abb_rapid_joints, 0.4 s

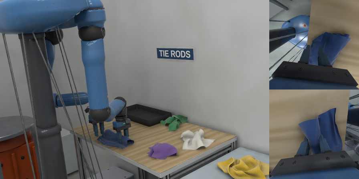R joints -39 -9 97 0 -88 -50, 309 -29 874, 0 0 -100, -100 1 0, 35. L joints -36 -27 117 0 -90 -55, 233 105 908, 0 0 -100, 100 -2 0, 29. Torso joints 845. Base. Camera -632 -1452 1544, 58 78 -22, 79 -61 -9
T_ROB_R: MoveAbsJ [-39.3,-9.0,97.1,-0.1,-88.2,-50.3], vmax, fine, tool0;
T_ROB_R: g_MoveTo 34.8;
T_ROB_L: MoveAbsJ [-36.1,-26.6,116.7,-0.2,-90.0,-55.0], vmax, fine, tool0;
T_ROB_L: g_MoveTo 29.0;
Set_torso [845.0];
Set_base [0.0,0.0,0.0];

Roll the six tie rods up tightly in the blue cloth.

T_ROB_R: MoveAbsJ [-39.2,-9.0,96.9,-0.1,-88.0,-50.4], vmax, fine, tool0;
T_ROB_R: g_MoveTo 30.1;
T_ROB_L: MoveAbsJ [-36.2,-26.4,114.9,0.0,-88.3,-54.8], vmax, fine, tool0;
